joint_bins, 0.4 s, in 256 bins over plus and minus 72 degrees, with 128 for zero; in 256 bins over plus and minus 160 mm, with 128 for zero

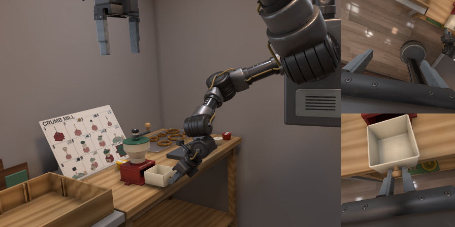R joints 73 -8 -118 76 -65 -53 5, 567 0 30, 66 -8 -75, -13 -99 0, 19. L joints -21 147 29 90 -83 51 120, 462 429 546, 0 0 -100, 0 -100 0, 110. Torso joints 816. Base. Camera 19 1062 539, 45 -87 -20, -89 -44 -6

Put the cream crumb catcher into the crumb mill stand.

132 133 122 133 143 131 116 0 128 128 128 128 128 128 128 255 128 128 128 128
